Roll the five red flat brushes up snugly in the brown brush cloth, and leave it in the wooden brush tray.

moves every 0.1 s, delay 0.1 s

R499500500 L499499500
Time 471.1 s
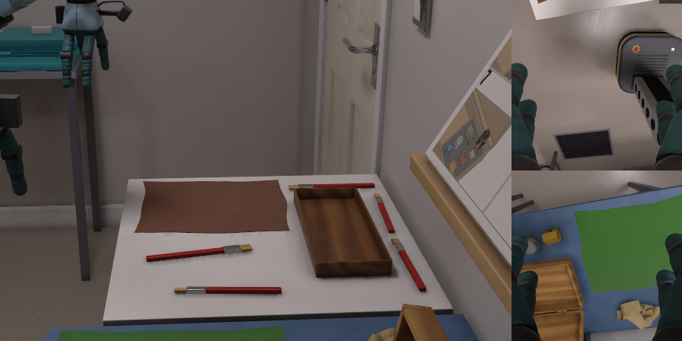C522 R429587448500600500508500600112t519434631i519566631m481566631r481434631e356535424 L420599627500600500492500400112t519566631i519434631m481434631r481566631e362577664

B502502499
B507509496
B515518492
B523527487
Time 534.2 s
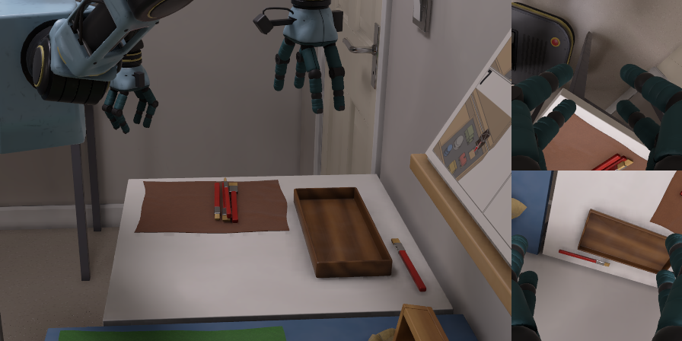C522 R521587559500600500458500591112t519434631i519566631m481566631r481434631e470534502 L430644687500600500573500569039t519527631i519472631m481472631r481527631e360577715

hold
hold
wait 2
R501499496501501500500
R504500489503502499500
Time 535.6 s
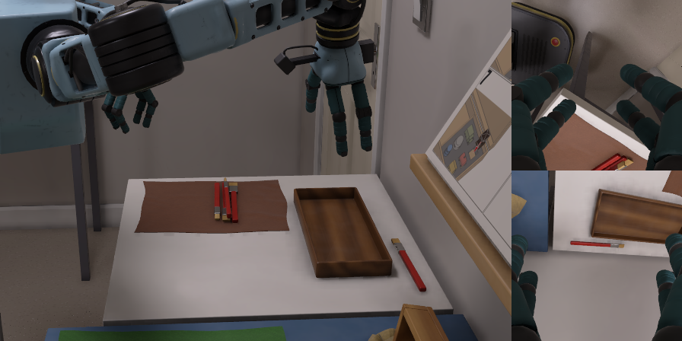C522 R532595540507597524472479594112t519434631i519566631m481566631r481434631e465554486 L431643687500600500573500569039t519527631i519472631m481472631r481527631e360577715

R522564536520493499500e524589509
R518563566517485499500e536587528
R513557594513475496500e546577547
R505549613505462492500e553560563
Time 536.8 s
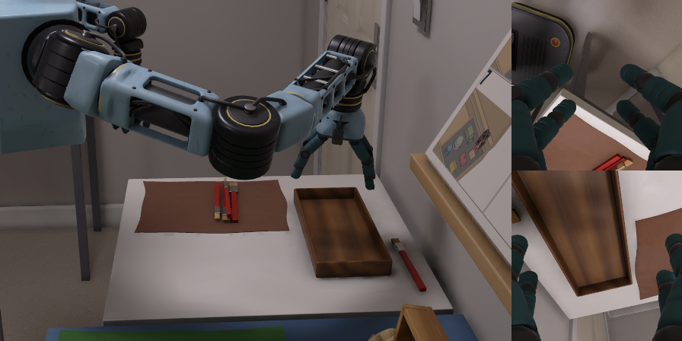C522 R536634593495599512401493511112t519434631i519566631m481566631r481434631e496593522 L431643687500600500573500569039t519527631i519472631m481472631r481527631e360577715

R501500503490483494500
hold
hold
R500499499499499500500
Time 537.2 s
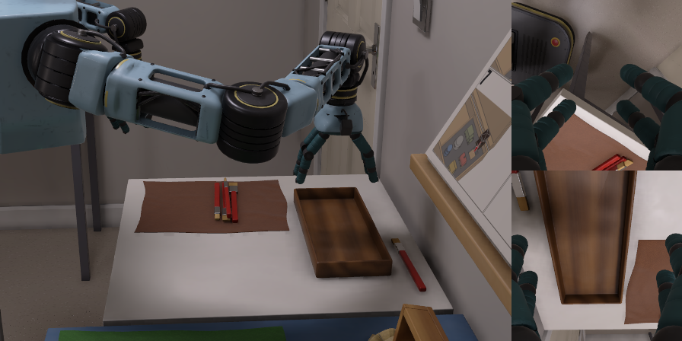C522 R537635594500600501400500492112t519434631i519566631m481566631r481434631e498590527 L431644687500600500573500569039t519527631i519472631m481472631r481527631e360577715

hold
hold
R499500499
hold
Rt500502500i500498500m500498500r500502500
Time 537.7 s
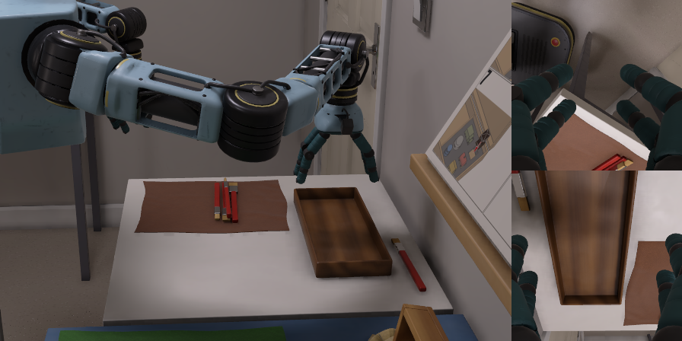C522 R537635594500600500400500491112t519434631i519566631m481566631r481434631e499589528 L431643687500600500573500569039t519527631i519472631m481472631r481527631e360577715

R501501500t500512500i500488500m500488500r500512500
R503503501500500501500
R506506502t500511500i500489500m500489500r500511500
R508509502500500502500t500511499i500490499m500490499r500510499
R511512503500500502500t500511500i500489500m500489500r500511500
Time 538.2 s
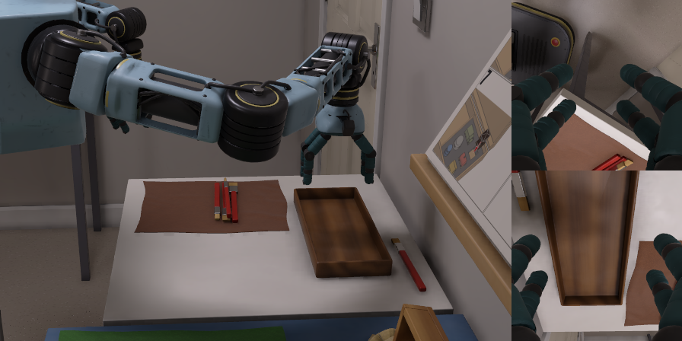C522 R538636594499600500400499492093t519446631i519555632m481555632r481445632e499590529 L431643687500600500573500569039t519527631i519472631m481472631r481527631e360577715

R513514504500500502500t500511500i500489500m500489500r500511500
R515516505500499502500t500506500i500491500m500491500r500509500
R517517506500499502500t500501500i500499500m500499500r500501500
R518519506500500502500t500507500i500490500m500490500r500510500
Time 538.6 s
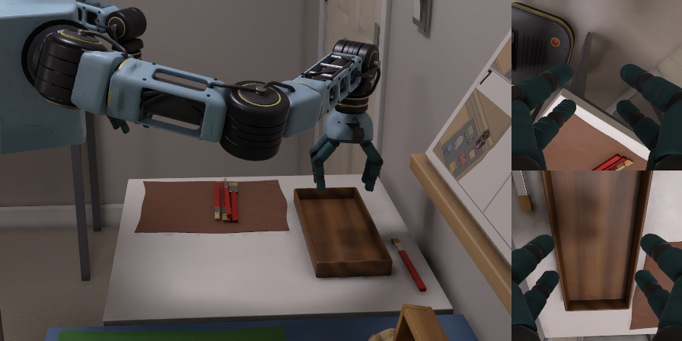C522 R541640595496600500400496491069t519458631i519543631m481543631r481457631e499591533 L431643687500600500573500569039t519527631i519472631m481472631r481527631e360577715

R519519506500500502500t500520497i500472495m500472495r500528495
R518519506500500502500t500503500i500496500m500496500r500504500
R517517506t500494500i500506500m500506500r500494500
R515516505500500501500t500488501
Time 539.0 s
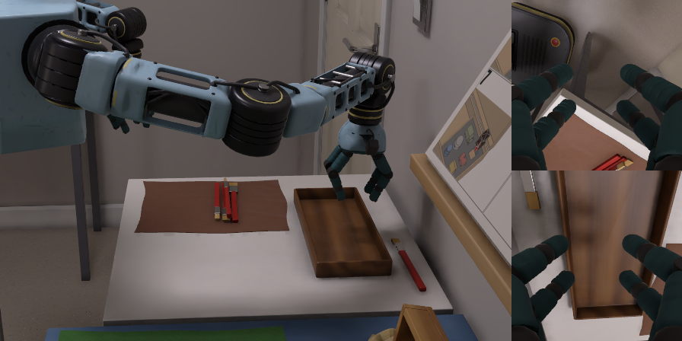C522 R547646597493600499401493491039t519471630i519526630m481526630r481474630e500592540 L431643687500600500573500569039t519527631i519472631m481472631r481527631e360577715

R513514504500500501500
R511511503500499502500
R509509503
R506506502
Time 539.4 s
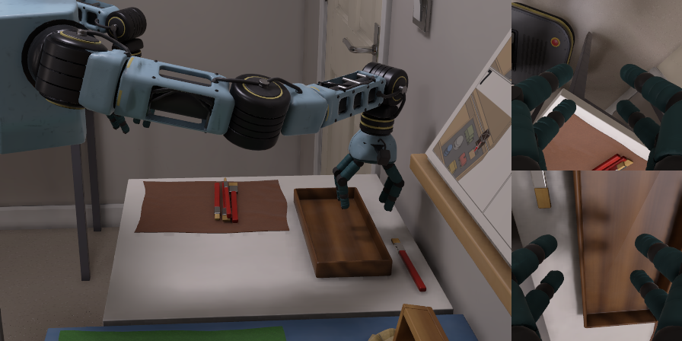C522 R552651599491600499401491491065t519459631i519540631m481540631r481460631e500592548 L431643687500600500573500569039t519527631i519472631m481472631r481527631e360577715

R503503501500500500500
R501501500
hold
hold
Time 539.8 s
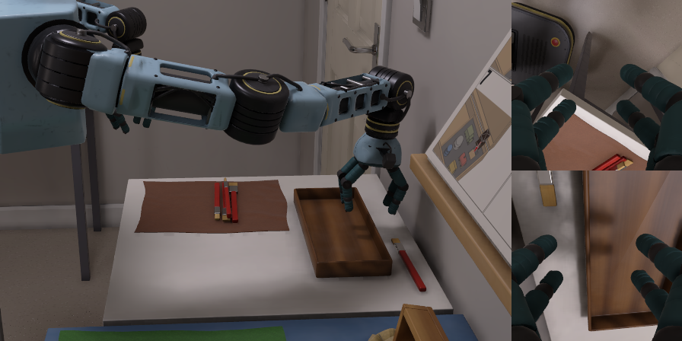C522 R554652600490599499401490490065t519459631i519541631m481541631r481459631e499592552 L431644687500600500573500569039t519527631i519472631m481472631r481527631e360577715

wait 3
R498499498
hold
hold
R498499498
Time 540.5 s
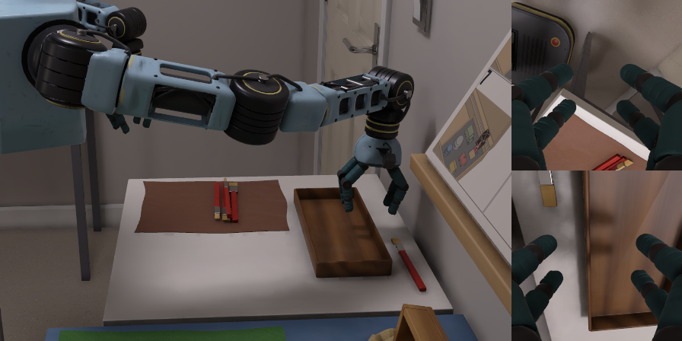C522 R553652600490600499401490490066t519459631i519541631m481541631r481459631e499592552 L431644687500600500573500569039t519527631i519472631m481472631r481527631e360577715

hold
hold
hold
R500509499
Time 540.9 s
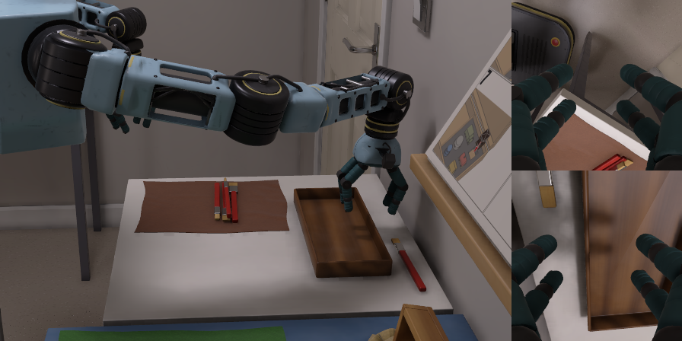C522 R553652600490600499401490490066t519459631i519541631m481541631r481459631e499592551 L431644687500600500573500569039t519527631i519472631m481472631r481527631e360577715

R500519498
R501526498
R501527498
R501524498500500500500
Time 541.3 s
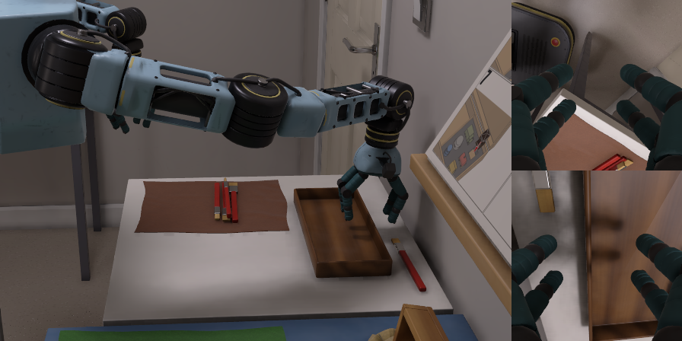C522 R554657599490599499401490490066t519459631i519541631m481541631r481459631e499593553 L431643687500600500573500569039t519527631i519472631m481472631r481527631e360577715

R500519497
R500511493
R500505487
R500502482
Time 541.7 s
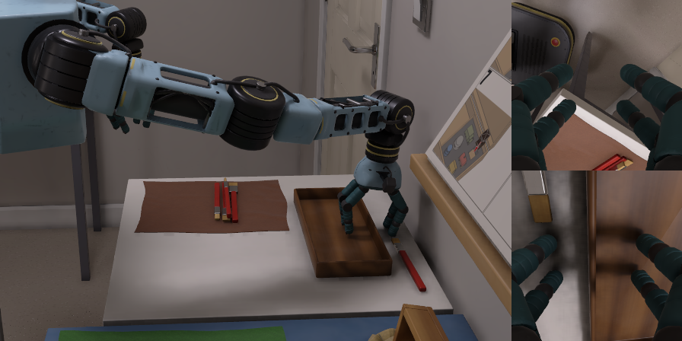C522 R554663598490599499401490490066t519459631i519541631m481541631r481459631e498595556 L431644687500600500573500569039t519527631i519472631m481472631r481527631e360577715

R500500481
R501500480
R501500480
R501500480
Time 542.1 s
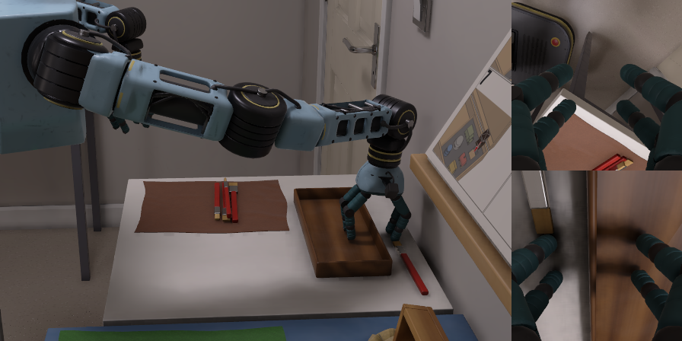C522 R555663593490600499401490490066t519459631i519541631m481541631r481459631e498596550 L430643687500600500573500569039t519527631i519472631m481472631r481527631e360577715

R500499480
R500497486
R499492493
R499482498
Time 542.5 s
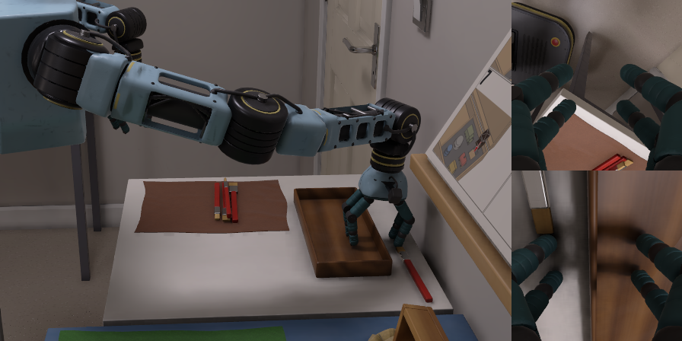C522 R555663588490599499401490490066t519459631i519541631m481541631r481459631e498597545 L431643687500600500573500569039t519527631i519472631m481472631r481527631e360577715

R500473497
R503470481500500498500e502488477
R506472463501500497500e502486464
R510481443501500496500e498490454
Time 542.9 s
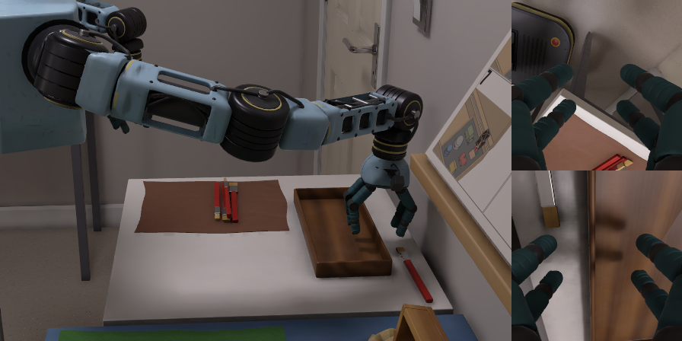C522 R556656586491600499401491490066t519459631i519541631m481541631r481459631e499595542 L431644687500600500573500569039t519527631i519472631m481472631r481527631e360577715

R512491432501500496500
R513498427500500496500
R513501428500500496500
R512502437500500496500
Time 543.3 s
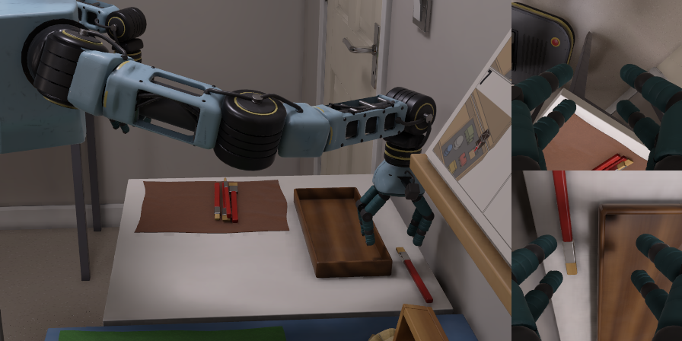C522 R560653566496600500401496490066t519459631i519541631m481541631r481459631e498592527 L431643687500600500573500569039t519527631i519472631m481472631r481527631e360576715

R509502449500500496500
R506501467500500496500
R502500482
hold
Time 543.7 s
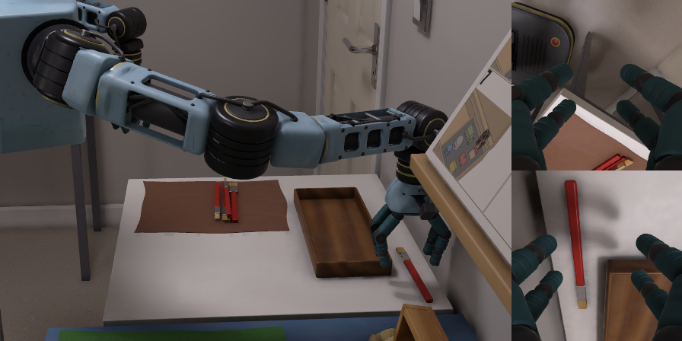C522 R563654551499600500400500490066t519459631i519541631m481541631r481459631e495592518 L431643687500600500573500569039t519527631i519472631m481472631r481527631e360576715

hold
R499499499
hold
R499500500t500506500i500494500m500494500r500506500
R501503500t500503500i500495500m500495500r500505500
R503507501t500515498i500477496m500477496r500523496
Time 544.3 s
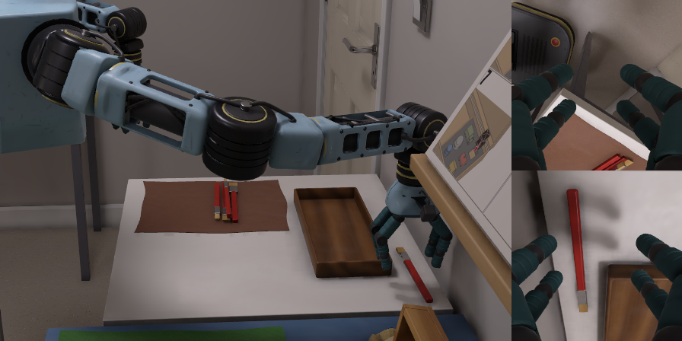C522 R563654550500600500400500490064t519460631i519540631m481540631r481460631e494592516 L431643687500600500573500569039t519527631i519472631m481472631r481527631e360576715

R505512501t500505500i500495500m500495500r500505500
R506515501t500505500i500495500m500495500r500505500
R506517501t500508499i500489498m500489498r500511498
R505516501t500502500i500501500m500501500r500499500
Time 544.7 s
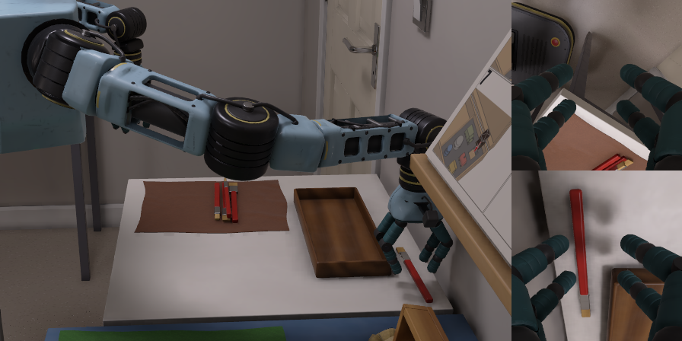C522 R565656550500600500400500490042t519469630i519528630m481528630r481472630e495593519 L431643687500600500573500569039t519527631i519472631m481472631r481527631e360576715

R503515501
R502514500t500497501i500506501m500506501r500494501
R501512500
R500511500
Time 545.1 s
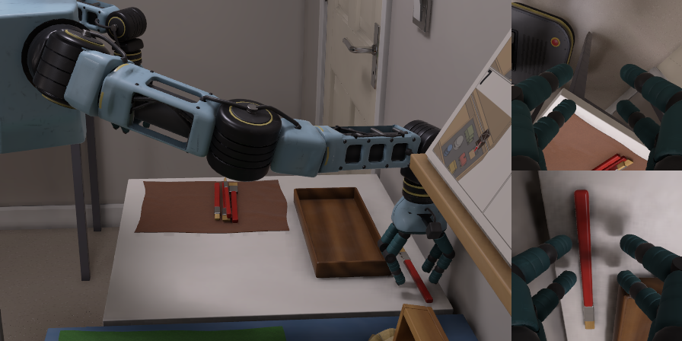C522 R566662550500600500400500490040t519471631i519528630m481528630r481472630e496595523 L431643687500600500573500569039t519527631i519472631m481472631r481527631e360576715

R500508499
R499506500
hold
R499503500
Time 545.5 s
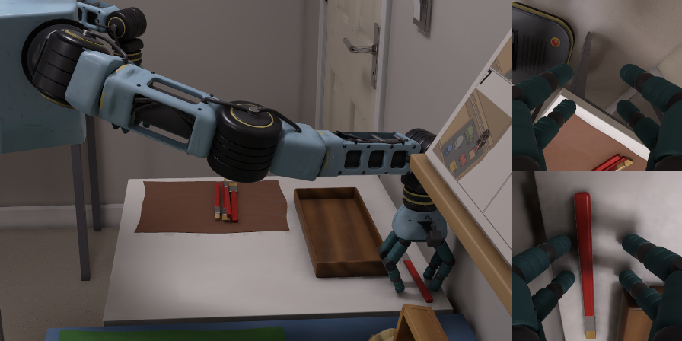C522 R567664550500600500400500490042t519471631i519529631m481529631r481471631e496596524 L431643687500600500573500569039t519527631i519472631m481472631r481527631e360576715

hold
hold
Ri500501501m500501501
hold
